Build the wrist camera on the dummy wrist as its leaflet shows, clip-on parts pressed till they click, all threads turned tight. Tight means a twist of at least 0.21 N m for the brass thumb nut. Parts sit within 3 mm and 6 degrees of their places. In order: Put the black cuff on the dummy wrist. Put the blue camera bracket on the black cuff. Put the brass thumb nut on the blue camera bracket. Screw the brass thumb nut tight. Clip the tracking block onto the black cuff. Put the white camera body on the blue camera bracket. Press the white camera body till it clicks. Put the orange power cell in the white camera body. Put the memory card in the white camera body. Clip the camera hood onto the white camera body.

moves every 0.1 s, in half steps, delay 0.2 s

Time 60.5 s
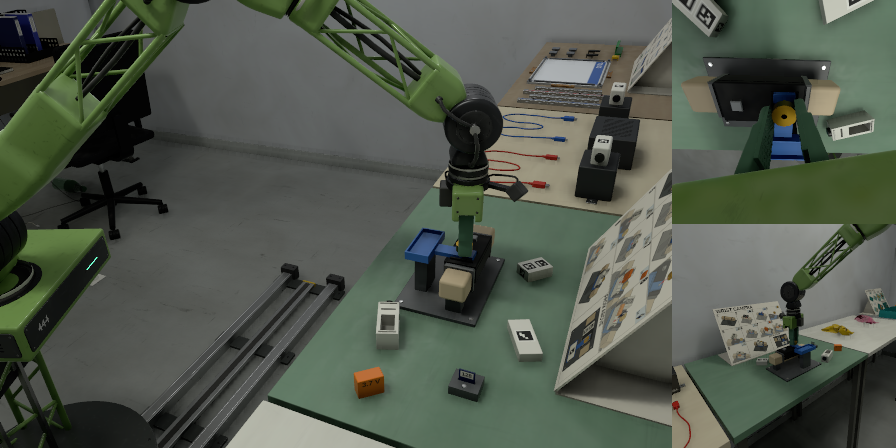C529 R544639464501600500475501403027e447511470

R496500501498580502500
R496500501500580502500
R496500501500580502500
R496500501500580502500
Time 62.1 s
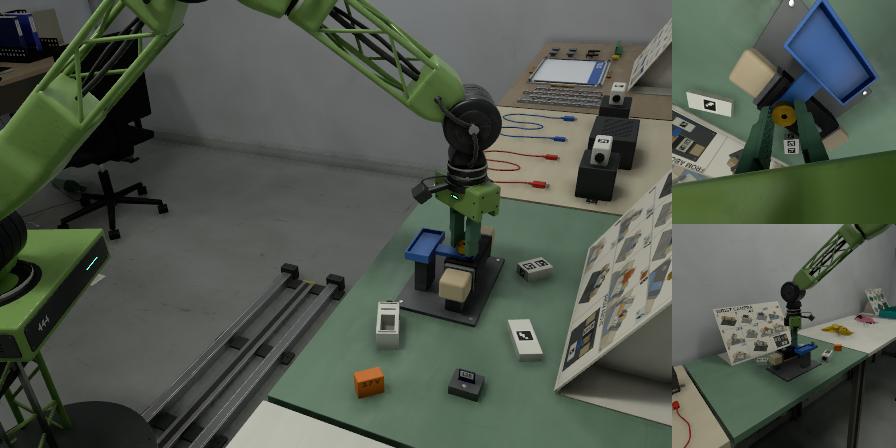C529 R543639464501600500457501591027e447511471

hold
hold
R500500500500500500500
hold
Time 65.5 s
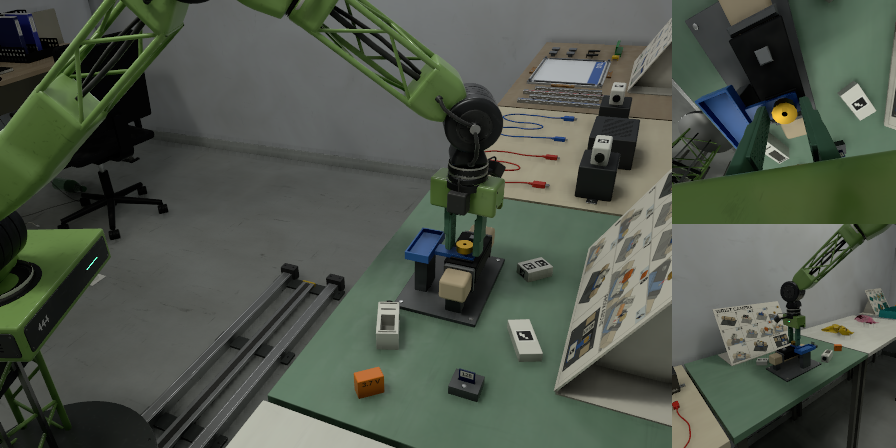C529 R543638464500600500588500453039e447511470

R500500500500420500500
R500500500500420500500
R500500500500420500500
R500500500500420500500
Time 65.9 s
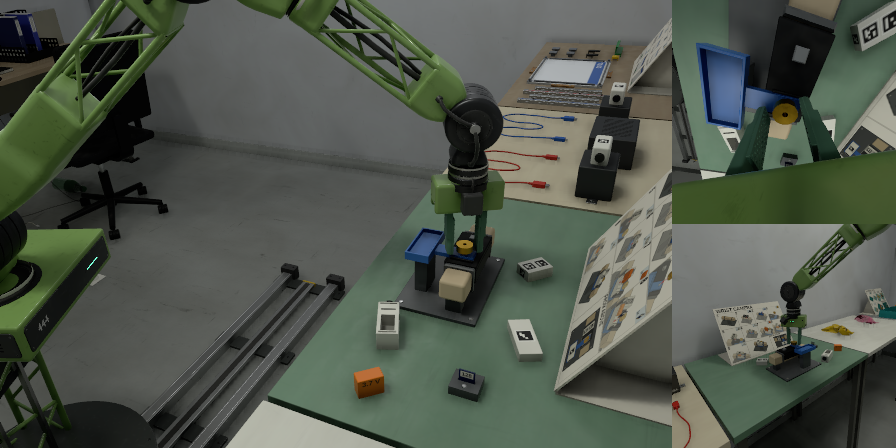C529 R543638464500600500599500513039e447512470

R500500500500420500500
R500500500500424500500
R500500500500452500500
R500500500500482500500
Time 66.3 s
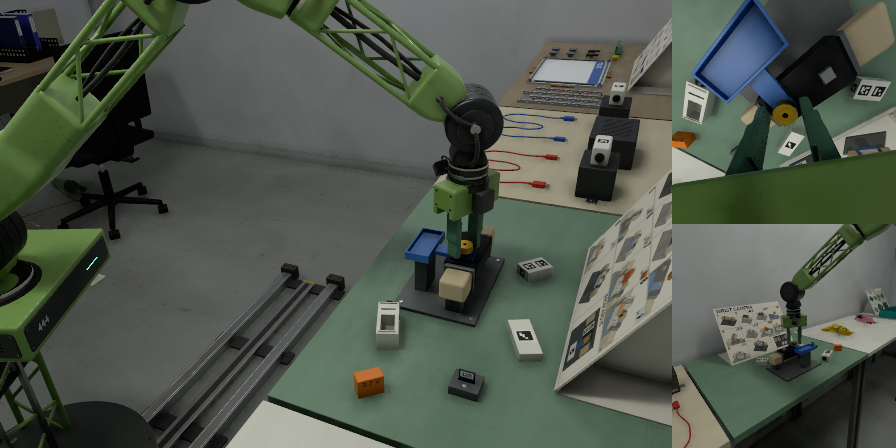C529 R543639464500600500574500568039e447512471

hold
R500500500500502500461
hold
R500500500500500500500
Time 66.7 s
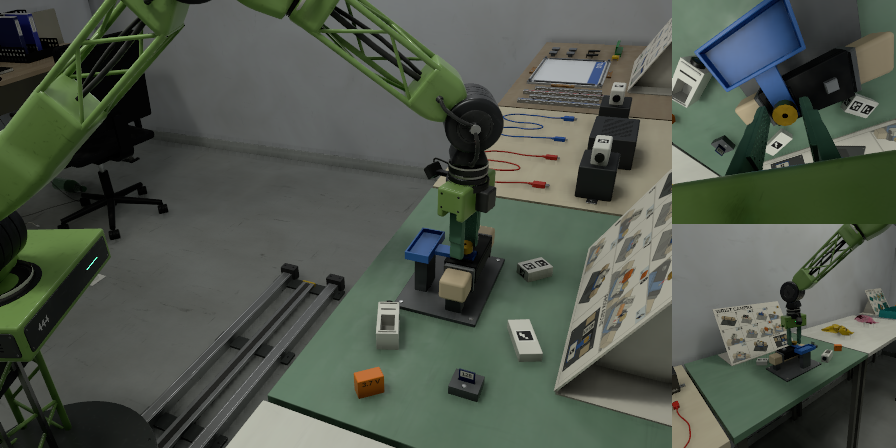C529 R543639464500600500563500578039e447512471

hold
hold
hold
hold
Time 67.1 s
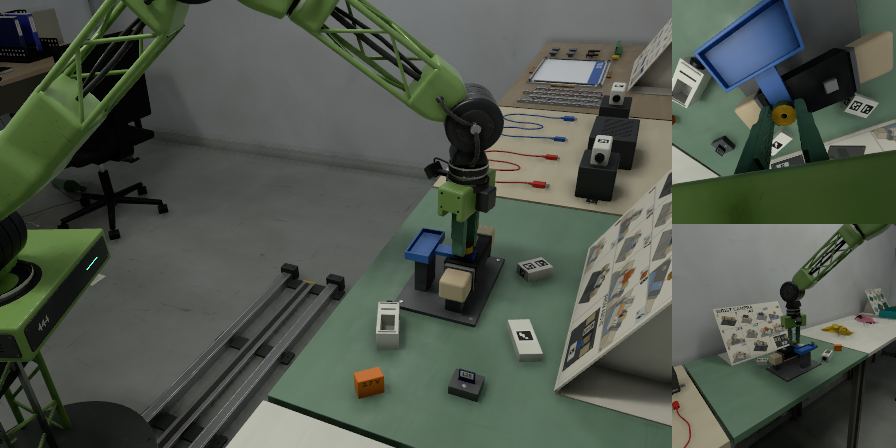C529 R543639464500600500563500578028e447512471

hold
R500500500500534500500
R500500500500568500500
R500500500500580500500
R500500500500580500500
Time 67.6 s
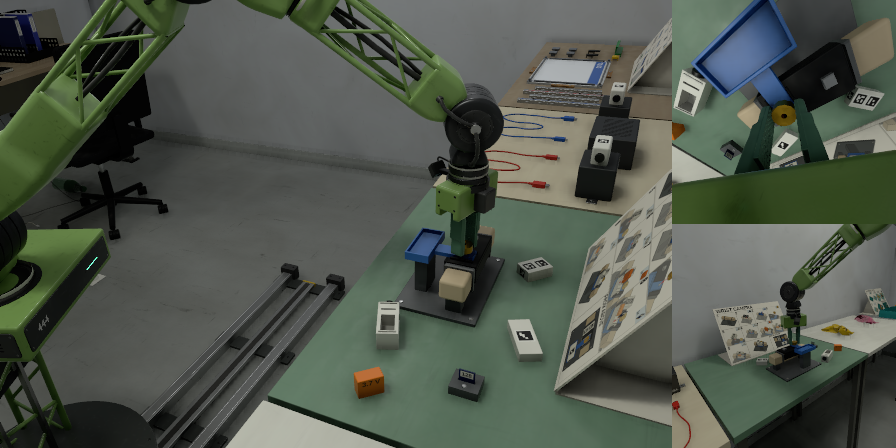C529 R543639464500600500576500565027e447512471

R500500498500580500500
R498500498500580500500
R498500498500580500500
R498500498498580500500
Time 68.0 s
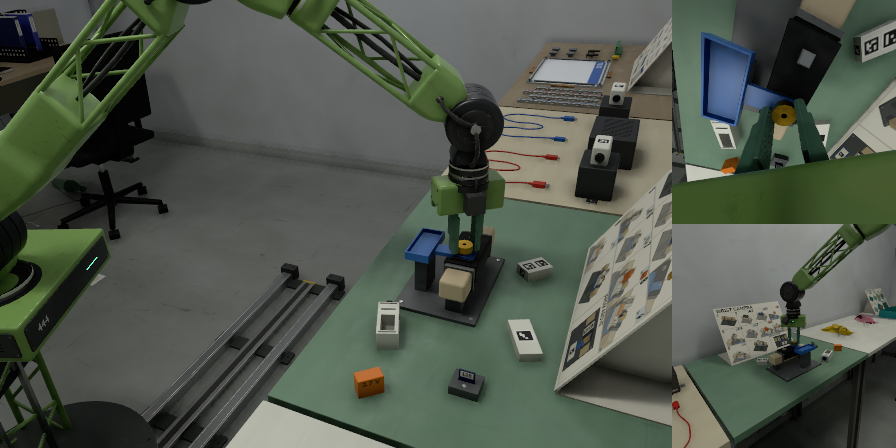C529 R543639464500600501600500510027e447512470

R498500498498580502500
R498500498500580502500
R498500498500580500500
R498500498498580500500
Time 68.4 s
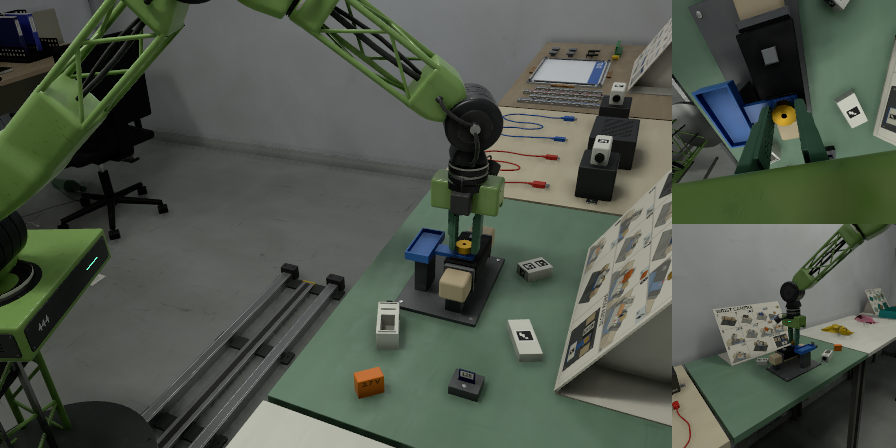C529 R543639465500600500587500450027e447512471

R498500498498580502500
R498500498500580502500
R496500499500580502500
R496500499500580502500
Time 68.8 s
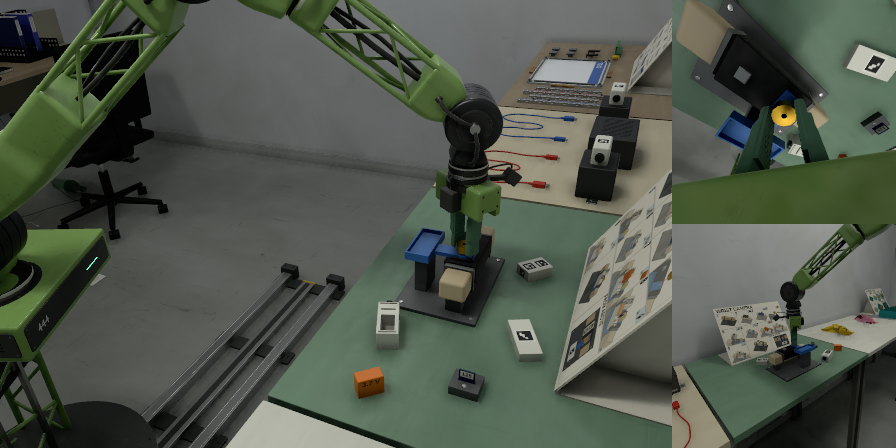C529 R544639464501600500542500409027e447512471

R496500499500580502500
R496498501500580502500
R496498501500580502500
R496498501498580502500
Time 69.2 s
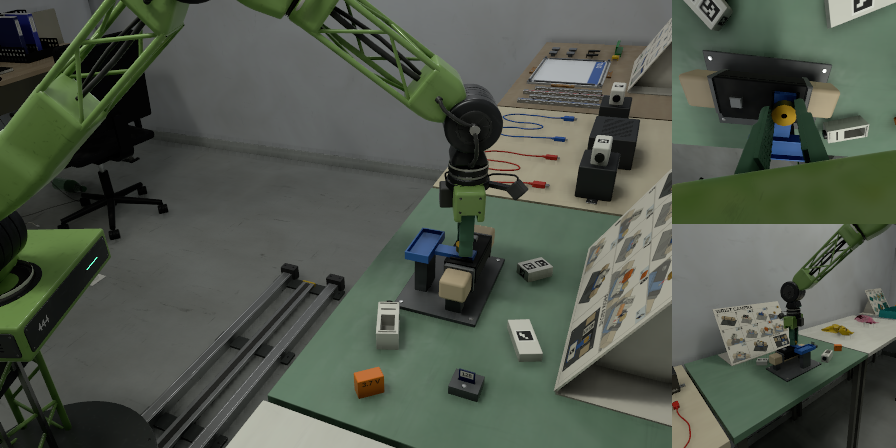C529 R544639464501600500482501402027e447511470

R496500501498580502500
R496500501500580502500
R496500501500580502500
R496500501500580502500
